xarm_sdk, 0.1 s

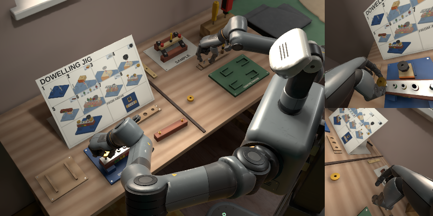R 442 -400 124, 0 0 -100, 100 6 0, 14, tips 17 25 123, 25 67 125, 6 44 75, -13 40 67. L 571 204 104, 1 0 -100, -98 -18 -1, 11, tips 16 -27 123, 25 -65 125, 6 -44 64, -13 -42 57. Base. Camera 55 770 1226, 29 -58 -76, -89 -46 1
right.set_servo_cartesian([442.3, -399.7, 124.3, 179.9, 0.0, 93.2])
right.set_gripper_position(121)
right.move_thumb(16.8, 25.5, 123.2)
right.move_index(25.3, 67.1, 124.8)
right.move_middle(5.6, 44.1, 74.5)
right.move_ring(-13.1, 40.1, 66.5)
left.set_servo_cartesian([571.3, 203.6, 103.6, -179.6, 0.1, -79.8])
left.set_gripper_position(98)
left.move_thumb(16.4, -27.2, 123.2)
left.move_index(25.2, -65.3, 124.8)
left.move_middle(5.6, -44.3, 63.9)
left.move_ring(-13.5, -42.1, 56.6)
base.move(0.0, 0.0, 0.0)

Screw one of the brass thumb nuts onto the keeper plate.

right.set_servo_cartesian([442.2, -399.8, 124.2, 179.9, 0.0, 93.2])
right.set_gripper_position(120)
right.move_thumb(17.0, 24.7, 123.1)
right.move_index(25.6, 66.7, 124.8)
right.move_middle(5.6, 43.9, 74.1)
right.move_ring(-13.3, 40.1, 66.1)
left.set_servo_cartesian([571.4, 203.4, 98.4, -179.6, 0.1, -79.8])
left.set_gripper_position(0)
left.move_thumb(19.4, -39.4, 120.1)
left.move_index(24.2, -52.3, 120.7)
left.move_middle(5.6, -44.3, 63.8)
left.move_ring(-13.2, -41.3, 57.1)
